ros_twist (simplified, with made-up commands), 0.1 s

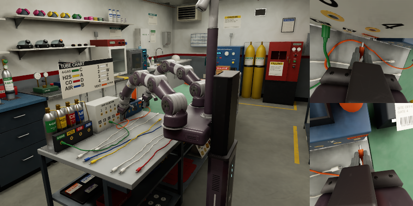R 623 -410 66, 40 -18 -90, -3 -98 18, 15. L 624 -98 58, 37 -27 -89, 2 -95 30, 15. Base. Camera -385 1137 623, 49 -83 -28, -86 -50 -2

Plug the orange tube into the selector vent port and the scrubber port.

right_twist: {linear: {x: 0.007, y: -0.001, z: 0.000}, angular: {x: 0.01, y: -0.04, z: 0.02}}
right_gripper: {position: 0.000}
left_twist: {linear: {x: 0.010, y: -0.003, z: -0.004}, angular: {x: 0.00, y: 0.00, z: 0.00}}
left_gripper: {position: 0.000}
cmd_vel: {linear: {x: 0.000, y: 0.000}, angular: {z: 0.00}}
